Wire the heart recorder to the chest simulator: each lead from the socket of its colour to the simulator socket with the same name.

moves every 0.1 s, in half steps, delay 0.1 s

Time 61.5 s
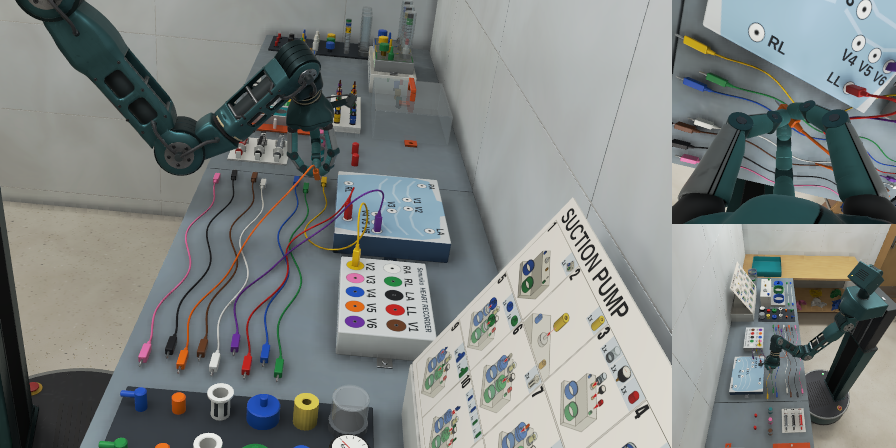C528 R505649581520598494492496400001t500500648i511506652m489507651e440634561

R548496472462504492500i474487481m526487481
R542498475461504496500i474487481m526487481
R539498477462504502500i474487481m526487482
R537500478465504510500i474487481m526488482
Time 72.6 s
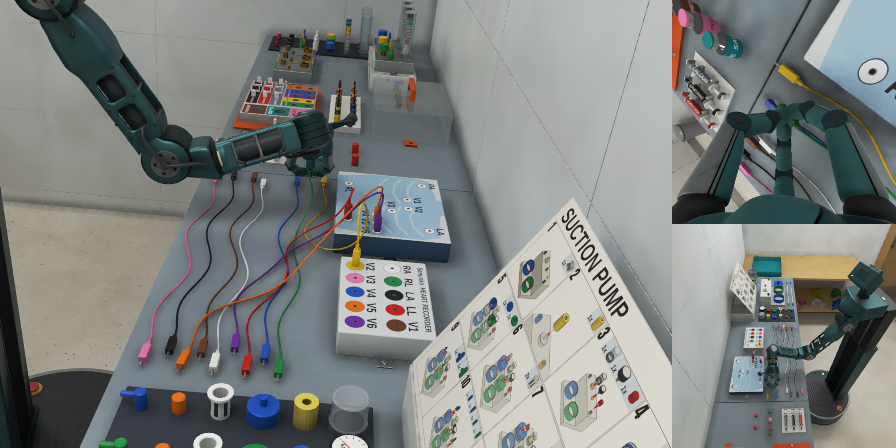C528 R501661608502586552500552414002t500498648i511506652m488507651e435638559

R518470499465494496500i478488485m522488486
R520472501463492494500t500508495i477488484m523488485
R520474501463492494500i476487483m523488484
R520478499463492494500t500509494i475487481m524487483
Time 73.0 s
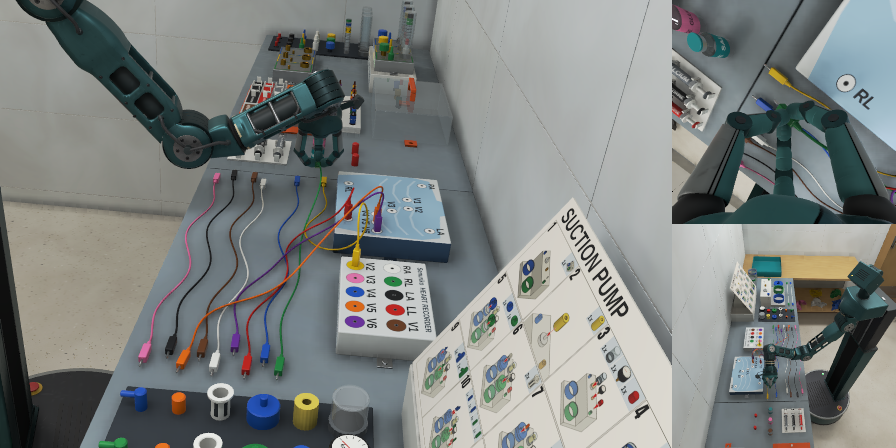C528 R505655607504596528506528404002t500499648i510506652m488507651e443631564

R518480499463492494500i474487481m525487482
R518482501463492494500i474487481m525487482
R518484501463492494500i474487481m525487482
R518486501463492494500i474487481m525487482
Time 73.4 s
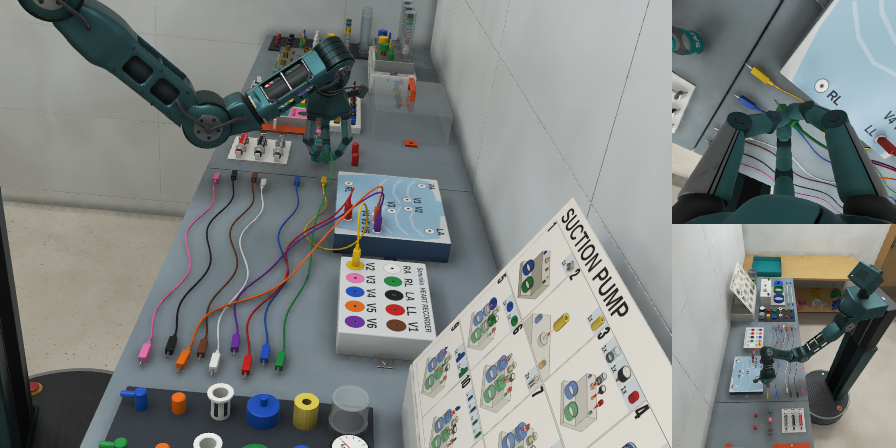C528 R509651606507600501513501401001t500499648i510506652m488507651e450624572

R518488499463492494500t500508495i474487481m525487482
R518490499463492494500i474487481m526488482
R518494499463494494500i474487480m526488482
R520496499463492494500i474487480m526488482
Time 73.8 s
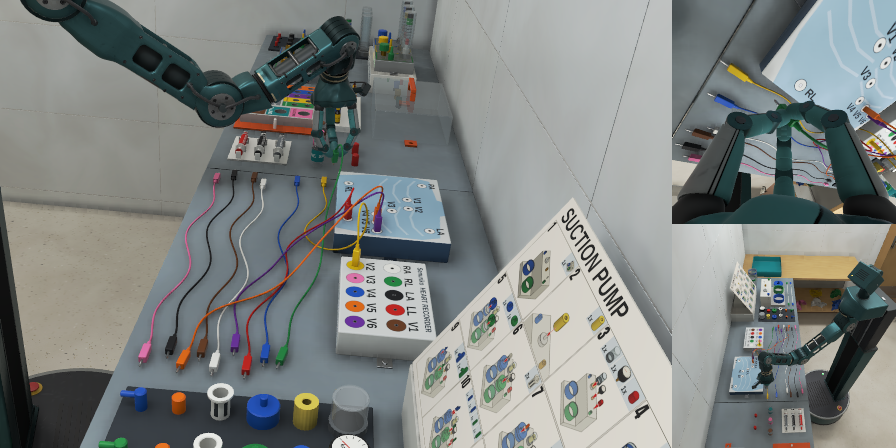C528 R513648605512596475518473405001t500499648i510506652m488507651e453617580

R520498499464490494500i473488480m526488482
R518502497464490494500i473488481m526488482
R516508497464492494500i473488481m526488482
R515510495469492495500i473488480m526488481
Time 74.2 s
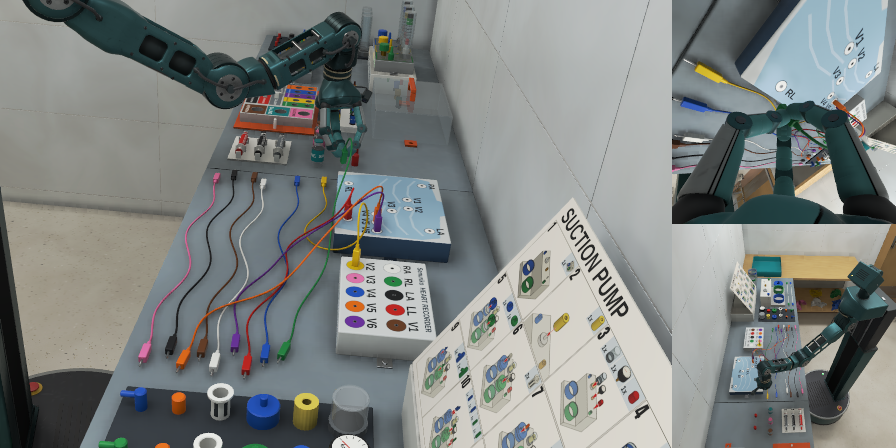C528 R517648604518585451522448417001t500499648i510506651m488507651e455610588

R511512494477494496500i473488480m526488481
R509518492485496496500t500507496i473488480m526488482
R507522493i473488480m526489482
R505514495i473488480m527489482
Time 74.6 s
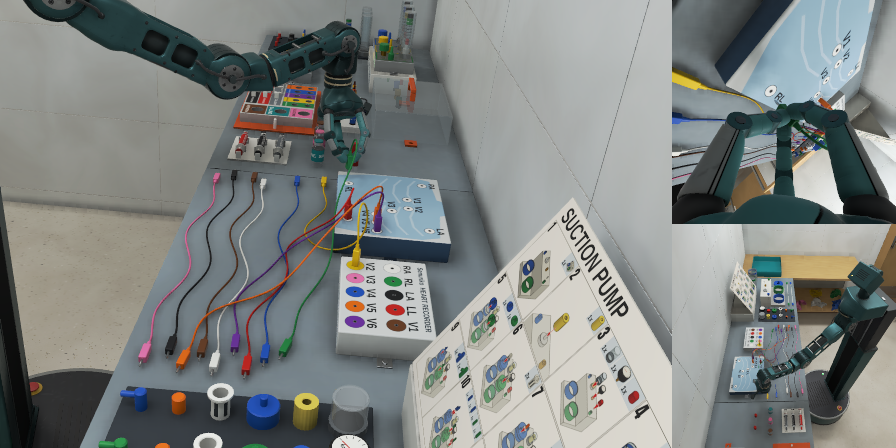C528 R520651602522576439523435428001t500499648i510506651m488507651e455607593

R502506498500500500500i473488480m527489482
Ri472489480m527489482
Ri472489480m527489482
R500500500i472489479m527489481
R500506500498500498500i472489479m527489481
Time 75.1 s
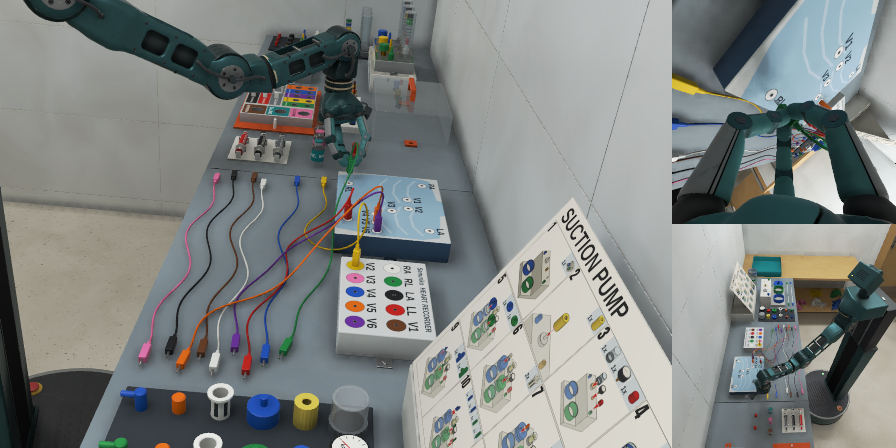C528 R520653602522576439523435428001t500499648i510506651m488507651e455607593

R502512500t500506496i472489479m527489481
R500514500i472489479m527489481
R500508500i472489479m527489481
R500508500t500506497i472489479m528489481
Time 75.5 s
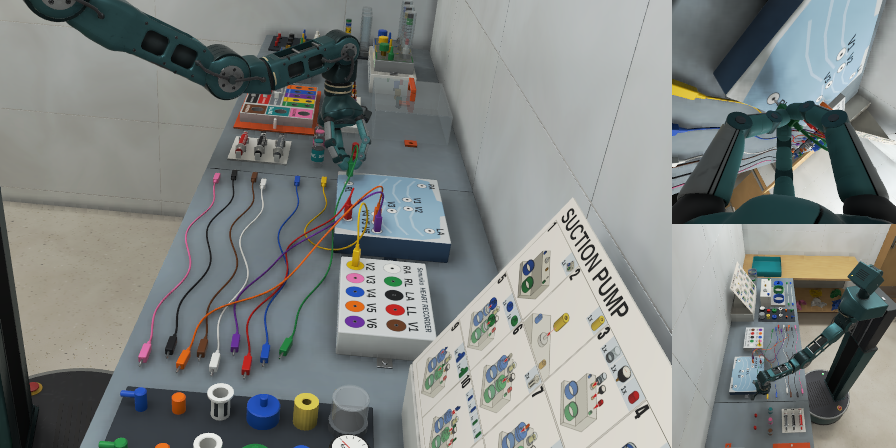C528 R520655602522575438523434428001t500499648i510506651m488507651e454607593

R500508500i472489479m528489481
R500508500i471489479m527489481
R500508500i471489479m528489481
Rt500505497i471489479m528489481
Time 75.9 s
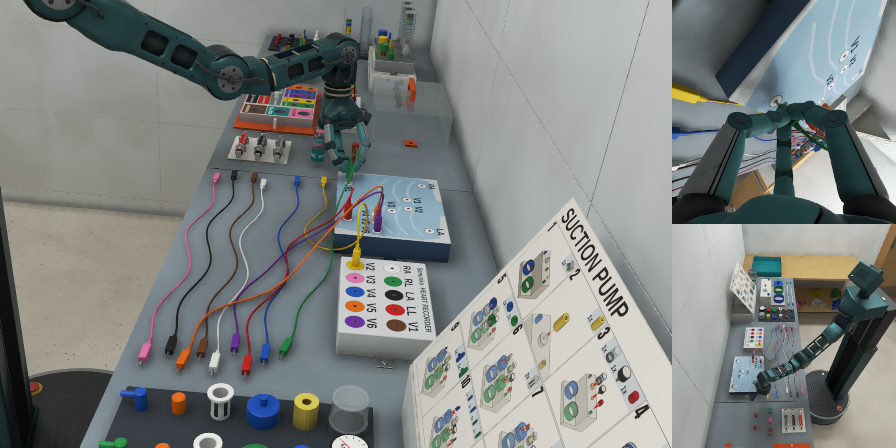C528 R520656602523575438523434428001t500500648i510506651m488507651e454608593

Ri471489478m528489480
Ri471489479m528490481
R500504498i471489479m528490481
Rt500504498i471489479m528490481
Ri471489479m528490481
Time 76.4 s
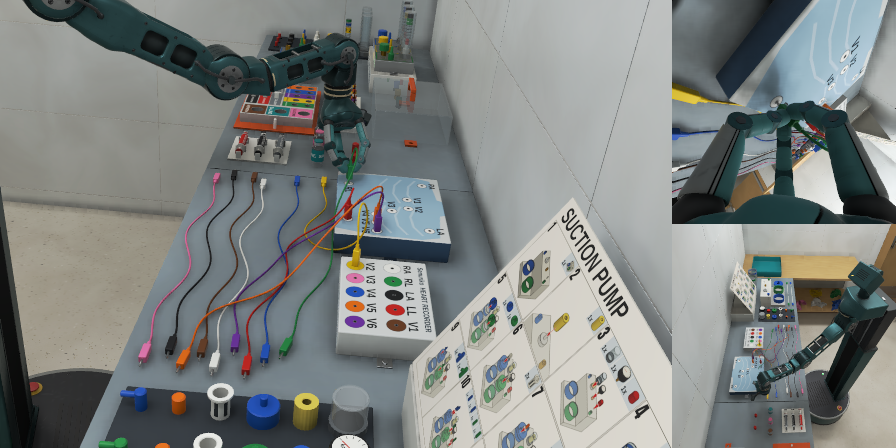C528 R520656602523575438523434428001t500500648i510506651m488507651e454608593

R500506498i471489478m528490480
R500510498i471489479m528490481
R502514498i471489478m528490481
R501518496i471489478m528490481
R501516496i471489478m528490480
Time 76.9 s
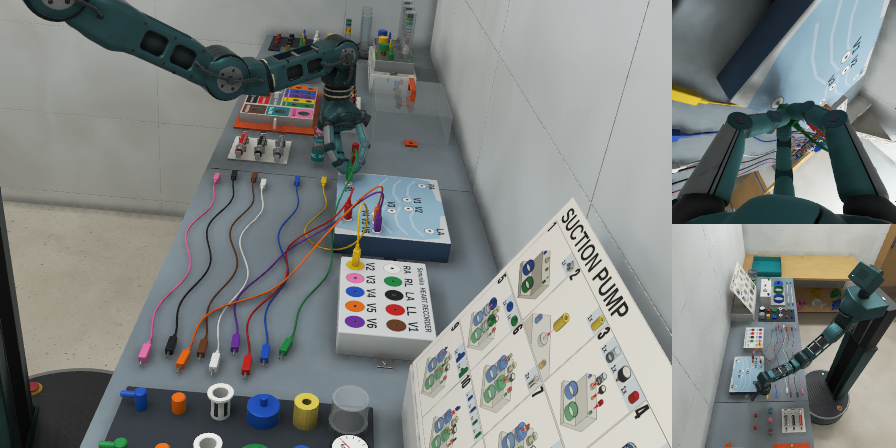C528 R520657602523575438523434428001t500499648i510506651m488507651e454608593

R501520496t500503499i471490479m528490481
R501524494i471490479m528491481
R501526494i471490479m528491481
R501530494t500510493i476486483m523487484
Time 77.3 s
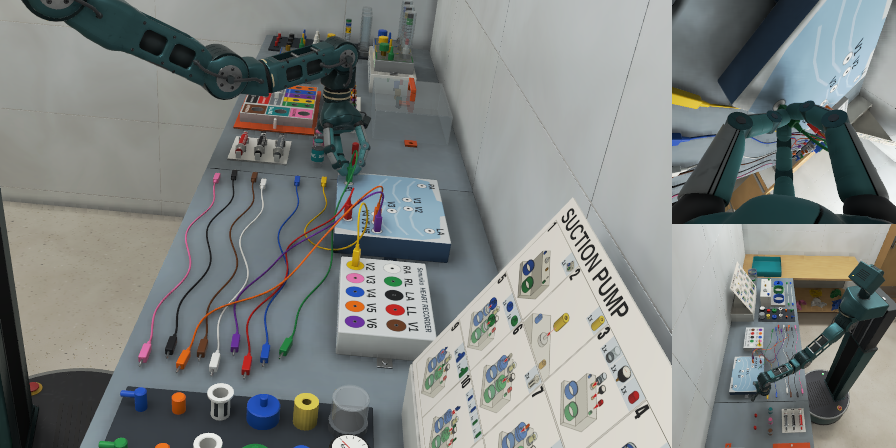C528 R521658602523575438522434428001t500500648i510506651m488507651e454608593

hold
hold
hold
R501514496
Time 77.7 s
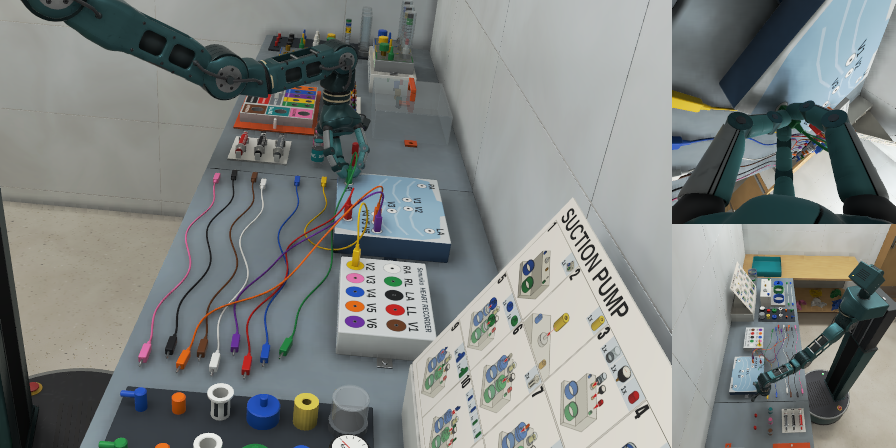C528 R520660602523575438522434428001t500501647i510506651m488507651e454608593

R501508496t500507496i481489488m518489489
R500504498t500502499i493496497m507496497
R500500500t500499500i501500500m499500500
R500500500
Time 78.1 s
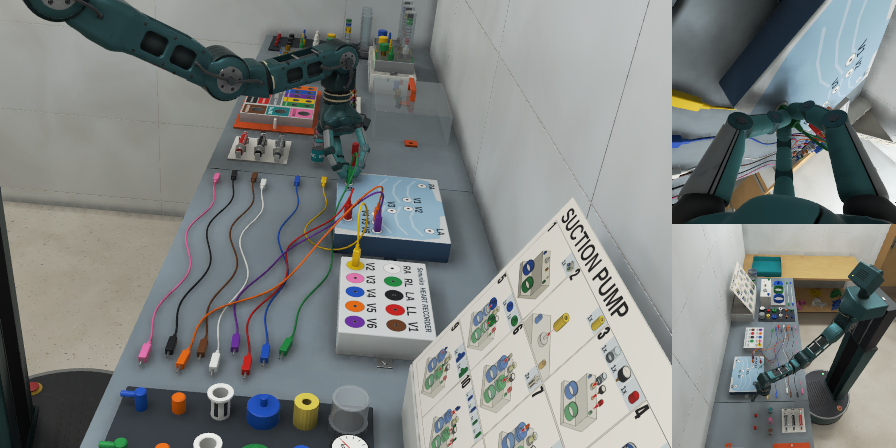C528 R521659602523575438522434428002t500500647i511506652m487507651e454608593

Rt500498500i501501499m499501499
R500498498t500497500i501501499m499501499
R500496500t500492502i503502500m496502500
R499496504t500488503i504503500m495503501
R497494509t500488504i504502501
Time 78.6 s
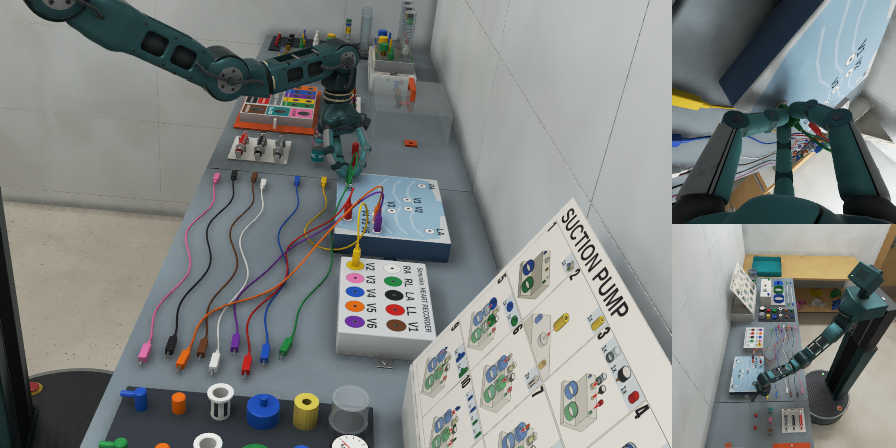C528 R521659602522575438523434428009t500496647i514508651m485509651e454608593

R494490513504500501500t500491503i502501501m499501501
R490486516509502503500t500494502m501499501
R488486516514504502500m502499500
R486486514523506502500t500498501m502499500
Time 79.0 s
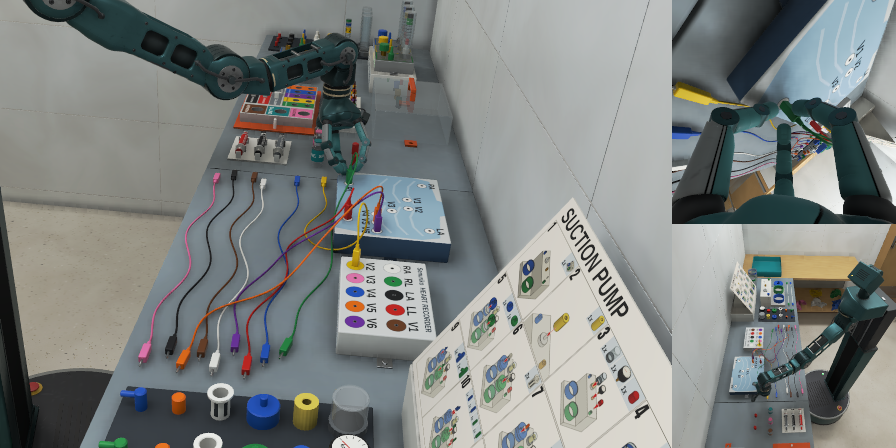C528 R519657605522577440523437426022t500483651i517510652m481511652e454608593

R482488511531506505500
R480490511536506506500
R477496510538508508500
R477498508538508508500
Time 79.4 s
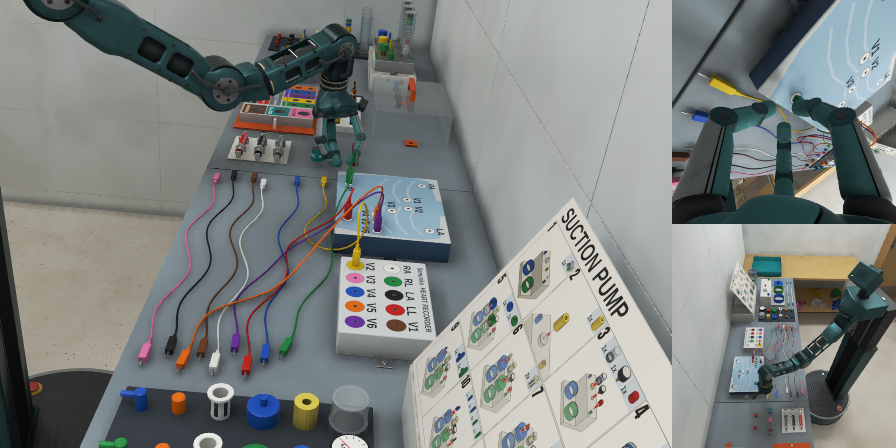C528 R515655608517589457521454414022t500481652i517510653m483510652e453613589

R477500508537508506500
R477500508537508506500
R479502506538508508500
R478506504538508508500
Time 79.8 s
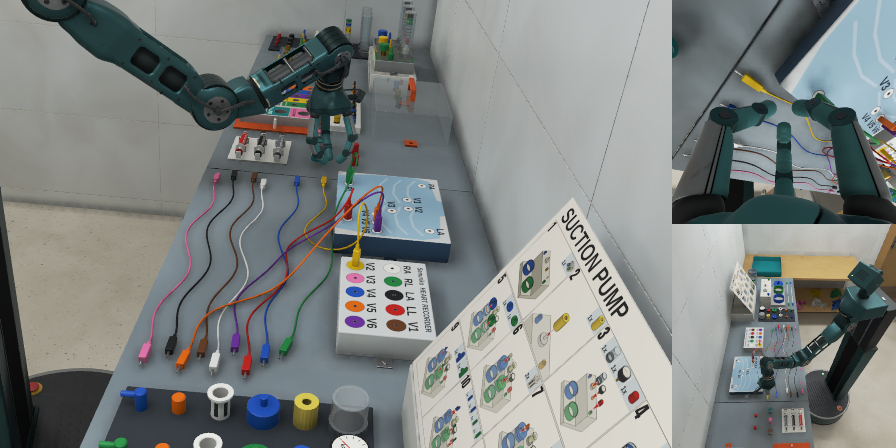C528 R510655611511598482517481403022t500481652i517510653m483510652e450620581

R476508504537508506500
R476508504537508506500
R476510504537508506500
R476512504538508508500
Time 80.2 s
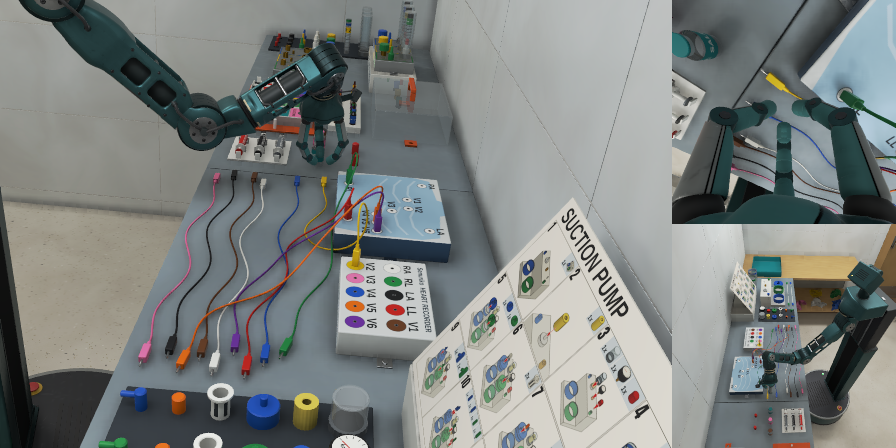C528 R505656613506599510512509401022t500481652i517510653m483510652e446627573

R476514504538508508500
R476516504537508506500
R477520506536508506500
R477522506536506506500
